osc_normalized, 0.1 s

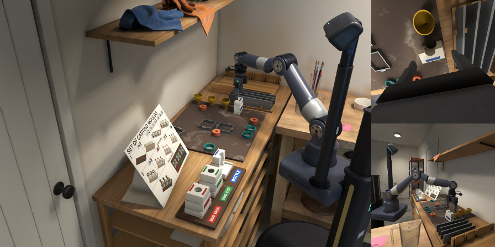R 688 -39 128, 1 0 -100, 55 -83 1, 92. Base. Camera -743 1324 1050, 72 -49 -50, -57 -82 -1

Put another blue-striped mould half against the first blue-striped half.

[-0.007, 0.004, -0.020, 0.000, 0.000, 0.000, -0.67, 0.000, 0.000, 0.000]
